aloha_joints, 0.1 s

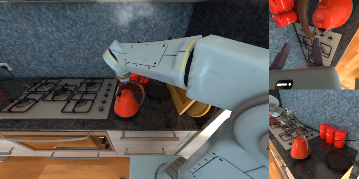R joints -29 -3 13 105 -43 65 -64, 413 235 1213, 53 0 -85, -84 -16 -52, 60. Torso joints 490. Camera 24 185 1487, 76 0 -65, 0 -100 0
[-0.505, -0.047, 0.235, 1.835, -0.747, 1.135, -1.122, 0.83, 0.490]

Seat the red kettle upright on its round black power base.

[-0.497, -0.008, 0.230, 1.855, -0.749, 1.068, -1.080, 0.69, 0.490]
